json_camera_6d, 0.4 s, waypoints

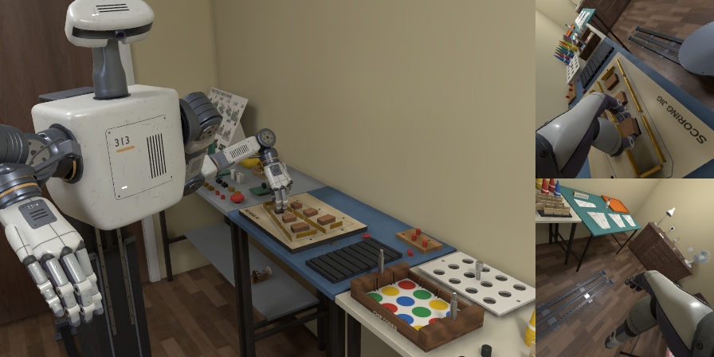R -271 157 731, 5 94 34, 76 18 -62, 96, tips 15 -12 123, 21 106 124, 4 106 125, -13 107 122, -28 104 102. L 35 87 1829, 12 87 47, -39 -40 83, 29, tips 15 -24 124, 24 -68 125, 6 -68 125, -10 -42 56, -22 -42 51. Base. Camera 751, -5 -94 -34
{"right": {"position": [-0.271, 0.157, 0.731], "rotation": [0.645, -0.287, 0.708, 0.763, 0.184, -0.620], "gripper": 0.096, "thumb": [0.015, -0.012, 0.123], "index": [0.021, 0.106, 0.124], "middle": [0.004, 0.106, 0.125], "ring": [-0.013, 0.107, 0.122], "little": [-0.028, 0.104, 0.102]}, "left": {"position": [0.035, 0.087, 1.829], "rotation": [-0.914, 0.287, -0.288, -0.387, -0.398, 0.832], "gripper": 0.029, "thumb": [0.015, -0.024, 0.124], "index": [0.024, -0.068, 0.125], "middle": [0.006, -0.068, 0.125], "ring": [-0.010, -0.042, 0.056], "little": [-0.022, -0.042, 0.051]}, "base": [0.000, 0.000, 0.000]}

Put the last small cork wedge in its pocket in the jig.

{"right": {"position": [-0.271, 0.157, 0.731], "rotation": [0.645, -0.288, 0.708, 0.763, 0.184, -0.620], "gripper": 0.096, "thumb": [0.015, -0.012, 0.123], "index": [0.021, 0.106, 0.124], "middle": [0.004, 0.106, 0.125], "ring": [-0.013, 0.107, 0.122], "little": [-0.028, 0.104, 0.102]}, "left": {"position": [0.035, 0.094, 1.829], "rotation": [-0.917, 0.270, -0.295, -0.383, -0.382, 0.841], "gripper": 0.014, "thumb": [0.017, -0.041, 0.120], "index": [0.023, -0.059, 0.123], "middle": [0.006, -0.059, 0.122], "ring": [-0.010, -0.042, 0.056], "little": [-0.021, -0.041, 0.051]}, "base": [0.000, 0.000, 0.000]}
